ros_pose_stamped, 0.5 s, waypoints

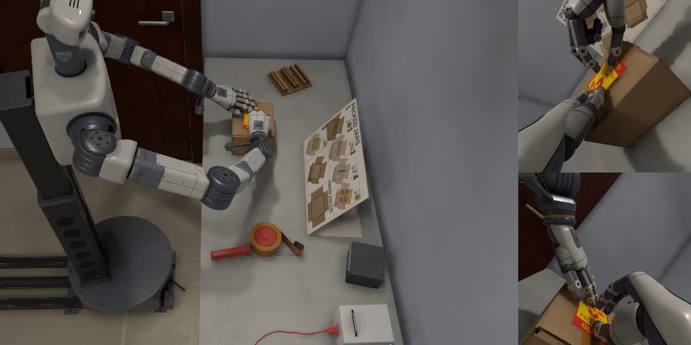R 599 81 146, 19 65 -74, 20 71 67, 15, tips 15 32 125, 24 62 126, 6 62 125, -10 40 66, -21 39 60. L 532 193 100, 14 24 -96, -96 28 -7, 30, tips 55 -104 74, 27 -144 96, 4 -153 102, -17 -145 98, -40 -123 85. Base. Camera 172 -1073 1550, 22 54 -81, 95 -29 7
right_pose: {position: {x: 0.5989, y: 0.0811, z: 0.1457}, orientation: {x: 0.131, y: 0.924, z: 0.357, w: 0.051}}
right_gripper: {position: 0.0154}
right_thumb: {thumb_x: 0.0152, thumb_y: 0.0317, thumb_z: 0.1246}
right_index: {index_x: 0.0236, index_y: 0.0620, index_z: 0.1257}
right_middle: {middle_x: 0.0060, middle_y: 0.0622, middle_z: 0.1254}
right_ring: {ring_x: -0.0098, ring_y: 0.0400, ring_z: 0.0660}
right_little: {little_x: -0.0214, little_y: 0.0390, little_z: 0.0597}
left_pose: {position: {x: 0.5318, y: 0.1927, z: 0.0995}, orientation: {x: -0.597, y: 0.790, z: 0.052, w: 0.128}}
left_gripper: {position: 0.0295}
left_thumb: {thumb_x: 0.0554, thumb_y: -0.1039, thumb_z: 0.0740}
left_index: {index_x: 0.0271, index_y: -0.1442, index_z: 0.0961}
left_middle: {middle_x: 0.0043, middle_y: -0.1527, middle_z: 0.1025}
left_ring: {ring_x: -0.0174, ring_y: -0.1446, ring_z: 0.0976}
left_little: {little_x: -0.0398, little_y: -0.1228, little_z: 0.0852}
base: {forward: 0.0000, left: 0.0000, turn_left: 0.000}

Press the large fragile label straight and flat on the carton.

right_pose: {position: {x: 0.5982, y: 0.0717, z: 0.1560}, orientation: {x: 0.131, y: 0.924, z: 0.356, w: 0.051}}
right_gripper: {position: 0.0180}
right_thumb: {thumb_x: 0.0144, thumb_y: 0.0282, thumb_z: 0.1251}
right_middle: {middle_x: 0.0060, middle_y: 0.0624, middle_z: 0.1255}
right_ring: {ring_x: -0.0099, ring_y: 0.0399, ring_z: 0.0660}
right_little: {little_x: -0.0210, little_y: 0.0391, little_z: 0.0595}
left_pose: {position: {x: 0.5272, y: 0.1955, z: 0.0873}, orientation: {x: -0.594, y: 0.793, z: 0.082, w: 0.110}}
left_gripper: {position: 0.0145}
left_thumb: {thumb_x: 0.0557, thumb_y: -0.1040, thumb_z: 0.0740}
left_index: {index_x: 0.0282, index_y: -0.1300, index_z: 0.1098}
left_middle: {middle_x: 0.0095, middle_y: -0.1483, middle_z: 0.1072}
left_ring: {ring_x: -0.0174, ring_y: -0.1446, ring_z: 0.0969}
